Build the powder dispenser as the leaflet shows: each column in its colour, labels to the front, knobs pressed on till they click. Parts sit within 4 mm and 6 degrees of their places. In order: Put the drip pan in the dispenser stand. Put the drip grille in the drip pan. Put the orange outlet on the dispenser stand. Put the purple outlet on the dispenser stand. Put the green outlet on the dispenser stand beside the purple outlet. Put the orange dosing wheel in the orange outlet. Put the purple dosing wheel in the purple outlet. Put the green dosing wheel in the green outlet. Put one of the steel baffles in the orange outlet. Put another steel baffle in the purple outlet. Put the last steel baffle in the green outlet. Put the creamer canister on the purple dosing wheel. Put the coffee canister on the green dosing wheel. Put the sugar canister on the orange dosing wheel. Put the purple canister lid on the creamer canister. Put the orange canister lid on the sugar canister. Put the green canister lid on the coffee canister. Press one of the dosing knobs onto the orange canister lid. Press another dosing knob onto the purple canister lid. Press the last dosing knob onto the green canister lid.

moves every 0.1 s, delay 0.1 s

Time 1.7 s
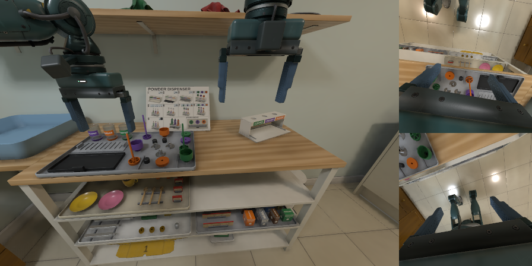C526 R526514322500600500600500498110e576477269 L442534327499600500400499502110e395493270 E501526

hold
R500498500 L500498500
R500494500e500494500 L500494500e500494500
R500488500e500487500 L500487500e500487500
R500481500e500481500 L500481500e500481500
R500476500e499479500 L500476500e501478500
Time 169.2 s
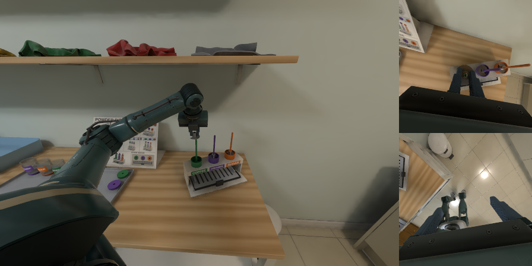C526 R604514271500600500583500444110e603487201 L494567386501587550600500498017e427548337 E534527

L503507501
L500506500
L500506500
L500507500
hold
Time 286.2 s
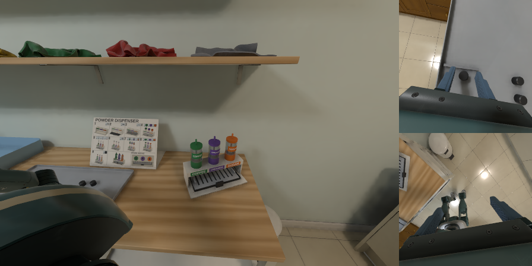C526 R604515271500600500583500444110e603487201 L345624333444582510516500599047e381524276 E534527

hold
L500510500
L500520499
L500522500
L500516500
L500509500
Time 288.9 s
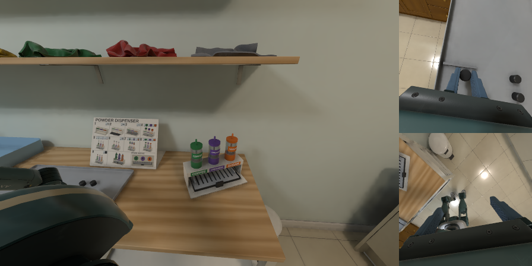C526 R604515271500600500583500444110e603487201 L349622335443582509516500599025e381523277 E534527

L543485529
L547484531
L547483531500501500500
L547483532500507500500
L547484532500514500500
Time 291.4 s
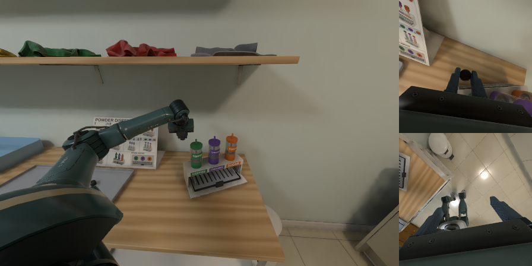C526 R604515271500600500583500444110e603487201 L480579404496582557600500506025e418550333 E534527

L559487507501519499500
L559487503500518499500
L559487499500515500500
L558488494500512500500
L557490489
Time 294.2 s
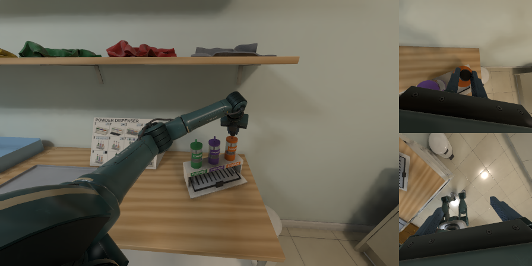C526 R604515271500600500583500444110e603487201 L541573401517582555596500471025e465547342 E534527

L500508501
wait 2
L500512501
L500515501
L500518501
L500520501
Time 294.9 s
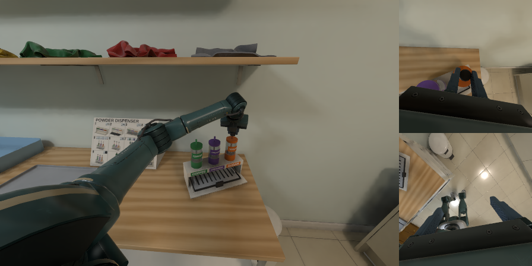C526 R604515271500600500583500444110e603487201 L541573401517581556596500471025e465548342 E534527

L500521501
hold
hold
L500523502
L500525502
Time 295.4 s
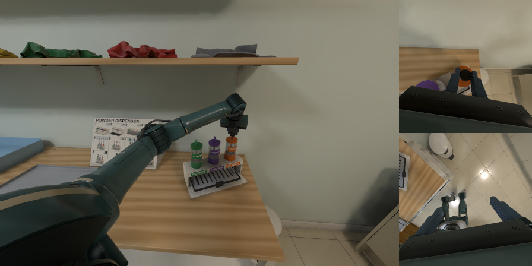C526 R604515271500600500583500444110e604487201 L542573401518580557596499471025e465548343 E534527

L500528502
L500529501
L500528501
hold
hold
L500521501
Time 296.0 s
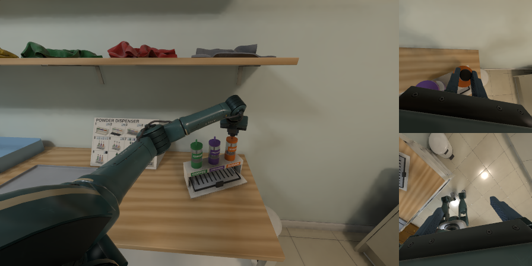C526 R604515271500600500583500444110e604487202 L542573401518579558596499471025e464549343 E534527

L500514501
L500508500
L500502499497500501515
L500501499
L500497500
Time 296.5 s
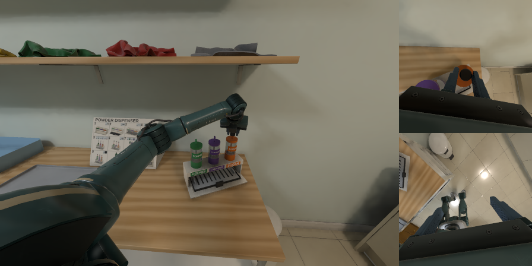C526 R604515271500600500583500444110e603487200 L541574400517581555596500471036e464548342 E534527

hold
L499498499
L497491493
L494483487
L489484486
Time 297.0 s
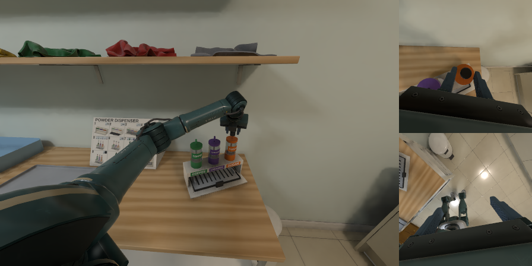C526 R604515271500600500583500444110e603487200 L540571398517582555596500471040e464547342 E534527

L482491488
L469496489
L457498488499500500506
L448499487
L445500486
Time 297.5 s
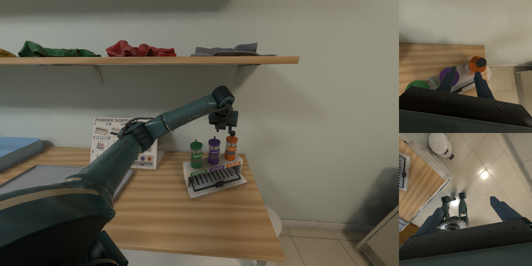C526 R604515271500600500583500444110e603487201 L525567391517582555596500471046e450547342 E534527

L445501487
L445502488
L445501488
L446501489
L451502491
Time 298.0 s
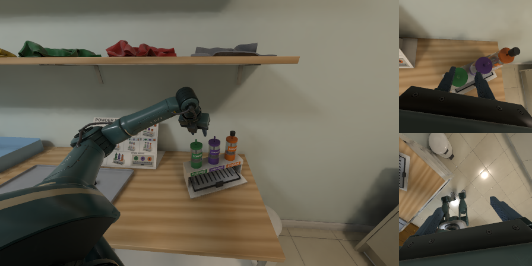C526 R604515271500600500583500444110e603487201 L497567385517582555596499471046e422548335 E534527

L456505493
L457512493
L454519493500499501500
L451523493499494501500
L448524493497489501500
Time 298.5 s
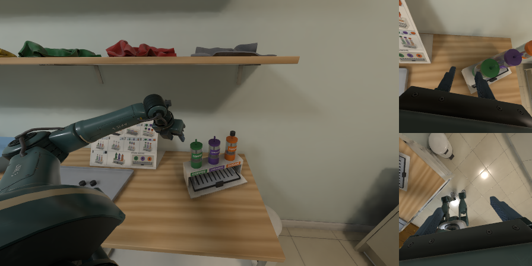C526 R604515271500600500583500444110e603487201 L472572381516582555596500472046e400545320 E534527

L447525494496486500500
L447525494495485500500
L447525494495484501500
L447525495495483501500e487489475
L447525496495483500500e489492477
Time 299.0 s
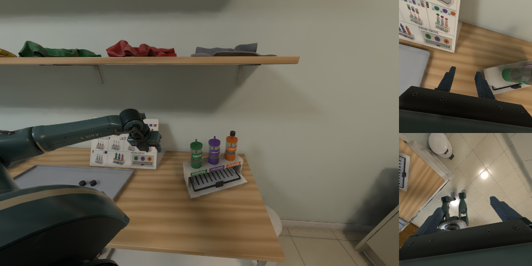C526 R604515271500600500583500444110e603487201 L445585377501586551600500498046e387537302 E534527

L447525496495484499500
L447525496495484499500
L447525496495484500500
L447525497495483499500
L447525498495483499500
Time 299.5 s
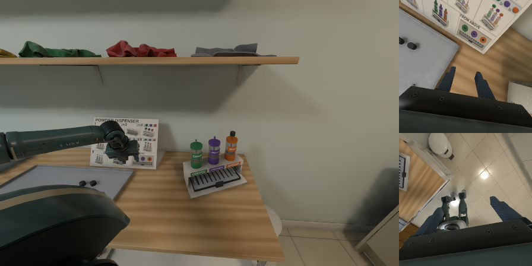C526 R604515271500600500583500444110e603487201 L417599375488590541596500527046e383533292 E534527

L448525499495484498500
L448524499496484498500
L448524500496484498500e500503501
L449524500496484498500e501508506
L450524501496484497500
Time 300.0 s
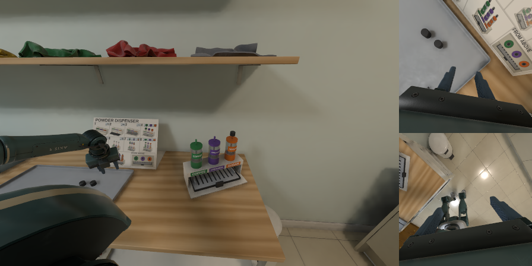C526 R604515271500600500583500444110e603487201 L389612375482594529584500554046e382532290 E534527

L450524501496484497500
L453522502497485498500
L459520502498487498500
L469515502498490498500
L479510502499493499500
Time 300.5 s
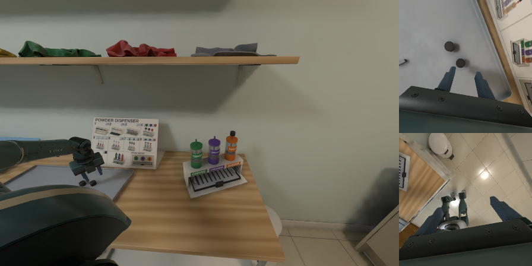C526 R604515271500600500583500444110e603487200 L365623375480596518567500575046e385537297 E534527

L489505501
L496501500500499500500
hold
hold
hold
L500500500
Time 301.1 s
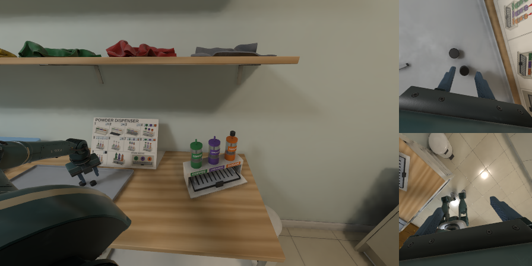C526 R604515271500600500583500444110e603487200 L361625376480597516563500577046e386539300 E534527

L500502500
L500511500
L500521500
L500523500
L499519499
L499510499
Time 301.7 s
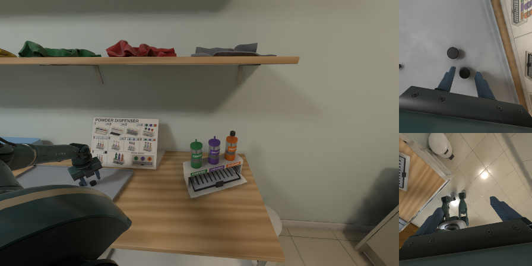C526 R604515271500600500583500444110e603487200 L361632376480597516563500577046e387541303 E534527

L500504500
hold
L500500500500499500468
hold
hold
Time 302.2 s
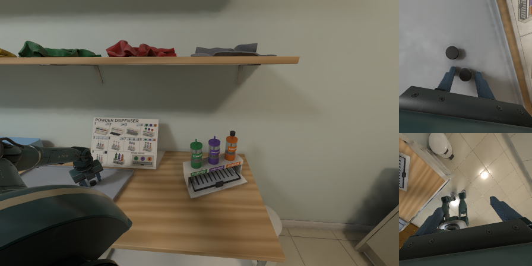C526 R604515271500600500583500444110e603487201 L361634376480597516563500578042e388542304 E534527

hold
hold
hold
L500499500
L500495500
L500489500
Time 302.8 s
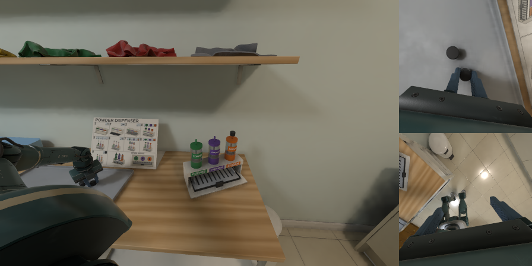C526 R604515271500600500583500444110e603487201 L361634375480597516563500578025e388541304 E534527

L500482500
L500479500
L500483500
L501491500
L500497500
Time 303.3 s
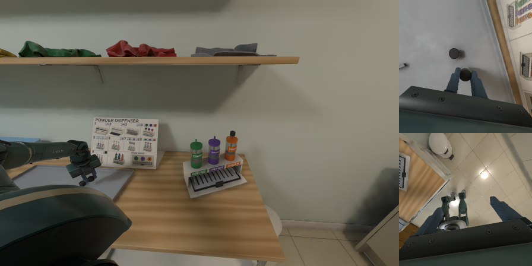C526 R604515271500600500583500444110e603487201 L361626376480597516563500578025e386539301 E534527

hold
L500500500
hold
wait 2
L511493507
L524486514
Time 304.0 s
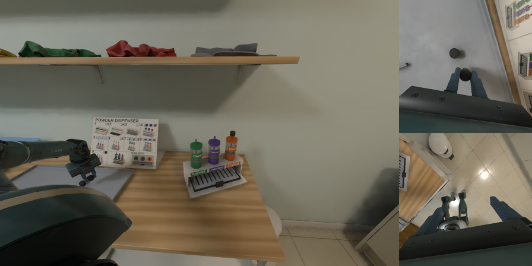C526 R604515271500600500583500444110e603487201 L361625376480597516563500578025e386538301 E534527

L537481517
L544478516
L548476514500503500500
L549476511499506500500
L550476509499509500500
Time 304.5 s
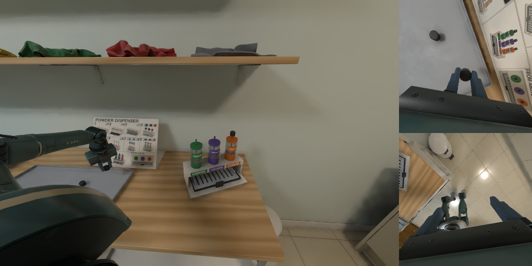C526 R604515271500600500583500444110e603487201 L383614384480597517565500576025e387538303 E534527

L551476508500512500500
L551476506500514500500
L551477505500514500500
L551477504500514500500
L551477503500514500500
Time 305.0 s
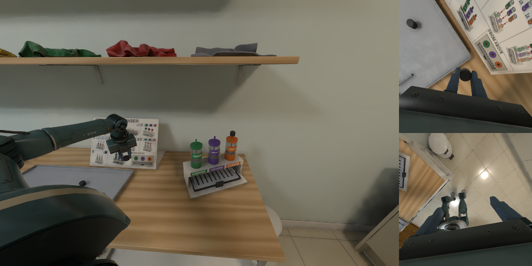C526 R604515271500600500583500444110e603487201 L409602387484597521580500560025e389540306 E534527

L551476503500514499500
L551476502500514499500
L551477501500514500500
L552476501500514500500
Re500500500 L551476500500514500500e521503523
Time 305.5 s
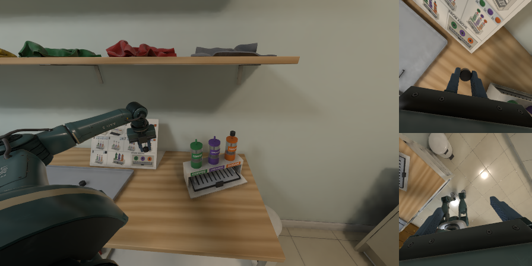C526 R604515271500600500583500444110e603487201 L436589388490597524593500538025e395544314 E534527

L551476500500514500500e523500523
L551476500500514500500
L552477499499514500500
L552477499500514500500
L551477498500514500500
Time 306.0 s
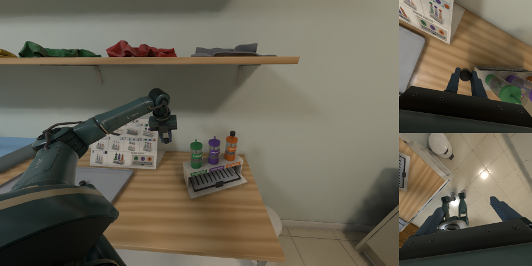C526 R604515271500600500583500444110e603487200 L463577388496597525599501513025e408545327 E534527

L549478498500514500500
L548480498500513499500
L548486498500512499500
L549493497500511500500
L551498497501508500500
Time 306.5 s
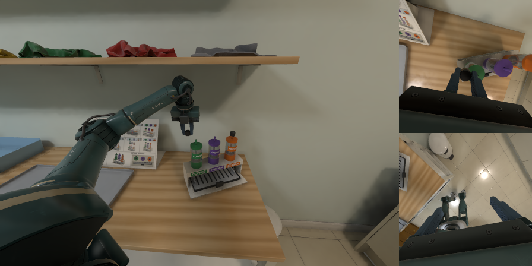C526 R604515271500600500583500444110e603487200 L489567387503597525599500490025e426544337 E534527

Re500500501 L552500497501504500500e539494510
L548502497
L541505497
L531506498
L522505498
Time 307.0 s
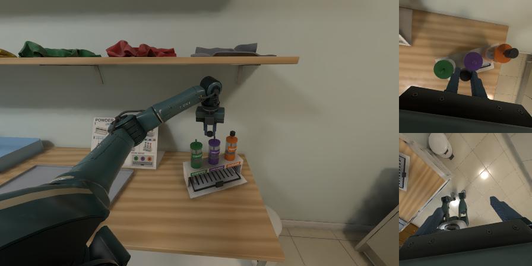C526 R604515271500600500583500444110e603487201 L513568386504597526599501484025e445542342 E534527

L512503499
hold
hold
hold
hold
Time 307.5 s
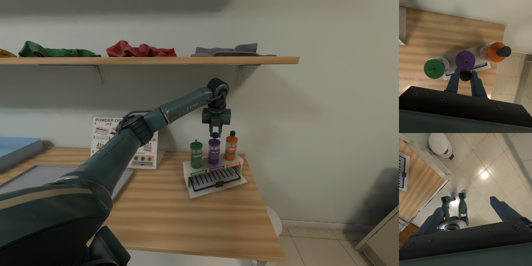C526 R604515271500600500583500444110e603487201 L517569385504596526599500484025e450542342 E534527

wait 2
L500501510
L501502519
L502504518
L502505511
L500506505500500500500
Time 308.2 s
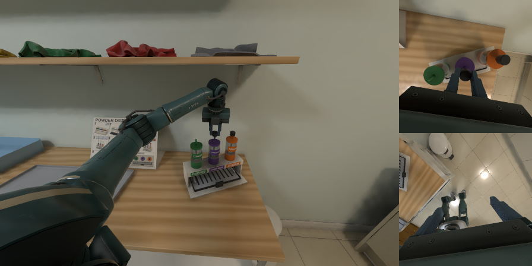C526 R604515271500600500583500444110e603487200 L518570391504597526599500484025e453541342 E534527

L499507501
L500507500
L500507500
L500507500
L500507500
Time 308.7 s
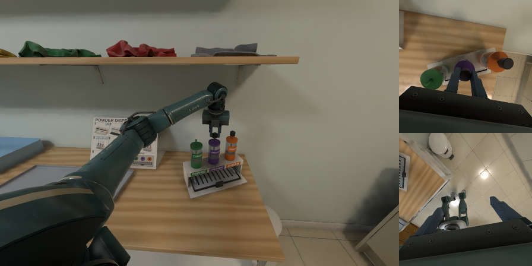C526 R604515271500600500583500444110e603487200 L518573392504597526599500484025e453543342 E534527

L500505500
hold
hold
L500509500
L500513500
L500517500
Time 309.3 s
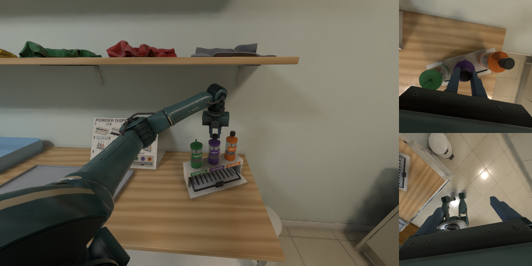C526 R604515271500600500583500444110e603487201 L518574392504596527599500484025e453543343 E534527

L500519501
L500520501
hold
hold
L500510500
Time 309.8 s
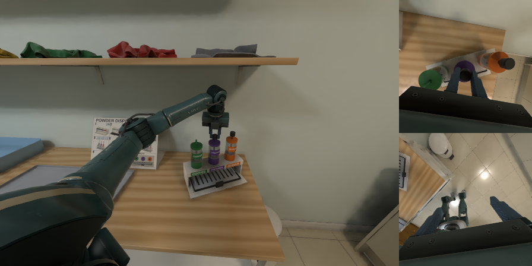C526 R604515271500600500583500444110e603487201 L518575393505596528599499485025e452544343 E534527

L500502500497501501515
L500500499
hold
hold
L500497500
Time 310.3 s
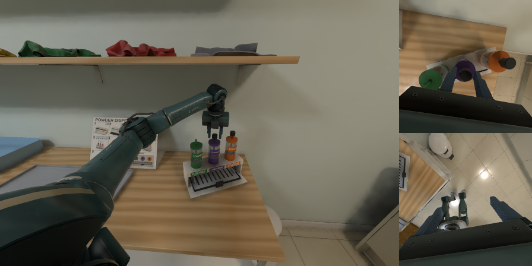C526 R604515271500600500583500444110e603487201 L518574392504597526599500484040e452543343 E534527

L499489498
L497481494
L490483492500498500500
L480491492500496500500
L467497491500495500500
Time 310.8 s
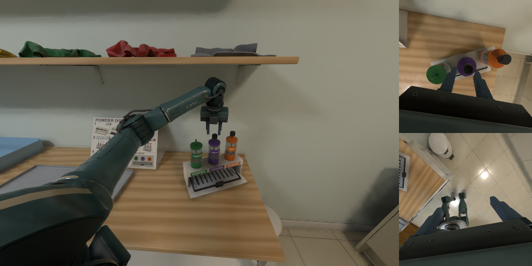C526 R604515271500600500583500444110e603487201 L515568389504597526599500486040e451541343 E534527

L455498488500493500506
L448498486501492500500
L445500486501491500500
L447502488500492500500
L449504489500492500500
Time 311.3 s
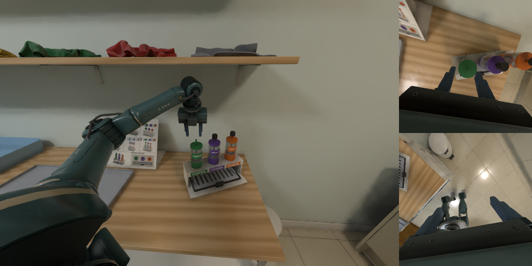C526 R604515271500600500583500444110e603487201 L490567383501596528600500499046e430543338 E534527

L451511490500492501500
L452517491500492501500
L451521492500492500500
L449522492501492500500
L448523492501492500500
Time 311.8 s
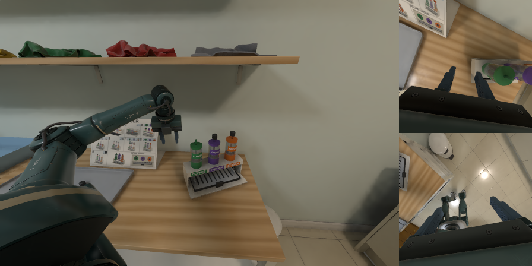C526 R604515271500600500583500444110e603487200 L464575378496596528599500513046e407544326 E534527

L448523493500492500500
L449523494500492500500
L449522494500492501500
L448522495501492501500
L448522496501492500500e481492467
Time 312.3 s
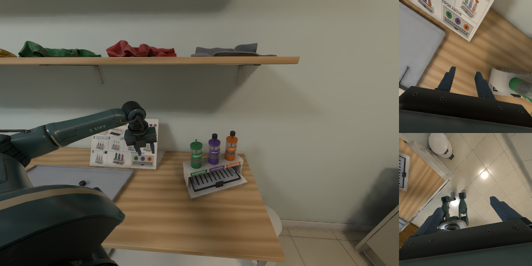C526 R604515271500600500583500444110e603487201 L437587374492596528596500527046e390541307 E534527

L447523496501492500500e485492469
L448522497501492500500e489492474
L447522497501492501500
L448522498501492501500
L448522499501492501500
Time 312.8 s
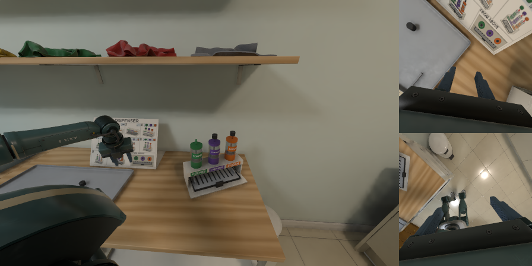C526 R604515271500600500583500444110e603487201 L410598373487595529591500541046e382536292 E534527

L448522500500492500500
L447522501500492500500
L448523501501492501500e499502498
L448523501501492501500e499506499
L448522502501492501500
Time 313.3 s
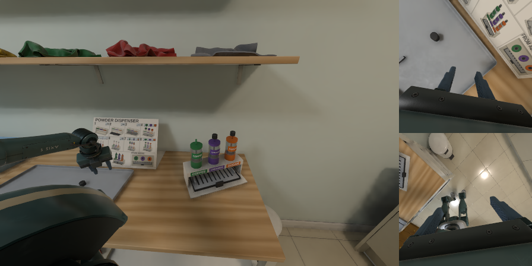C526 R604515271500600500583500444110e603487201 L382610373483595527584500554046e381534287 E534527

L448522503501492500500
L449522504501492501500
L453520504501492501500
L459518504501493501500
L468513504501495500500
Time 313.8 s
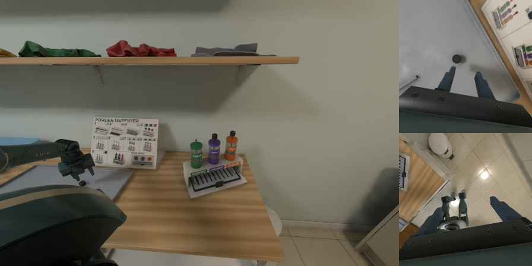C526 R604515271500600500583500444110e603487200 L356621374478594525576500565046e382538292 E534527

L478509503500497501500
L489504501
hold
L500500500
hold
hold
